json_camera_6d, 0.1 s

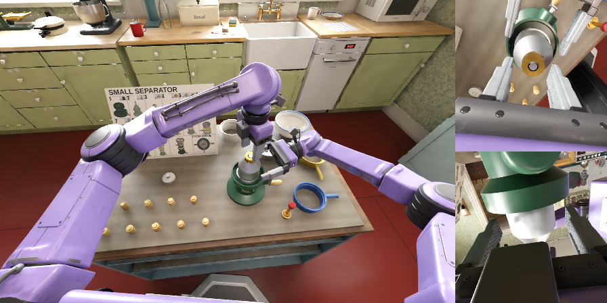R 100 44 604, -93 35 -12, 34 71 -61, 94. L 71 -6 536, 2 64 77, 47 67 -57, 50. Base. Camera 644, 0 -65 -76
{"right": {"position": [0.100, 0.044, 0.604], "rotation": [0.125, 0.609, 0.783, 0.344, 0.714, -0.610], "gripper": 0.094}, "left": {"position": [0.071, -0.006, 0.536], "rotation": [0.880, -0.378, 0.288, 0.474, 0.671, -0.570], "gripper": 0.050}, "base": [0.000, 0.000, 0.000]}

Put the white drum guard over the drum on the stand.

{"right": {"position": [0.147, 0.040, 0.611], "rotation": [0.309, 0.514, 0.800, 0.377, 0.707, -0.599], "gripper": 0.094}, "left": {"position": [0.054, -0.048, 0.553], "rotation": [0.751, -0.598, 0.280, 0.648, 0.583, -0.491], "gripper": 0.073}, "base": [0.000, 0.000, 0.000]}
